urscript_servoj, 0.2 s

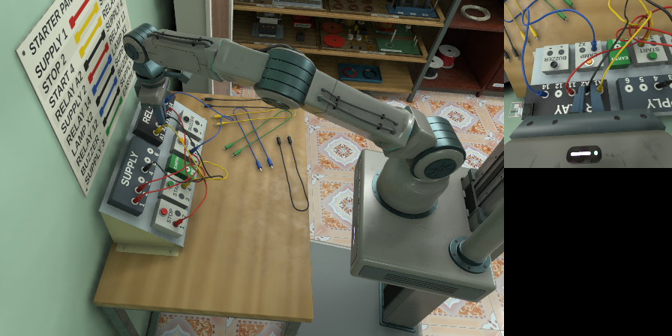R joints -15 61 -45 56 37 79 -30, 718 -54 970, -5 -2 -100, -14 99 -1, 10. Torso joints 534. Base. Camera 366 653 1692, 9 -63 -77, -98 -20 6
servoj([-0.2532, 1.0621, -0.7877, 0.9709, 0.6512, 1.3771, -0.5285])
rq_move(232)
set_torso([0.534])
set_base([0.000, 0.000, 0.0000])

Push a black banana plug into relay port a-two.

servoj([-0.2544, 1.0577, -0.7854, 0.9785, 0.6503, 1.3704, -0.5315])
rq_move(255)
set_base([0.000, 0.000, 0.0002])
